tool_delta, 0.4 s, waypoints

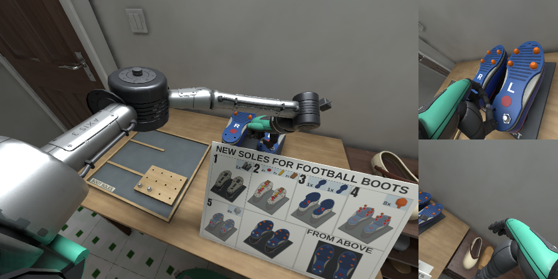R 463 5 208, 0 100 0, 34 0 94, 96, tips 15 -12 123, 21 106 124, 4 106 125, -13 107 122, -28 104 102. L 161 401 383, 0 100 0, 46 0 -89, 4, tips 18 -33 106, 19 -59 108, 7 -45 63, -10 -43 56, -22 -42 51. Base. Head 20 39. Camera 556, -3 70 71, 100 4 0

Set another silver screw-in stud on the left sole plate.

R500500500 L500499509500500500496t500494497i501508496m500500500r500500500l500500500 B500500500
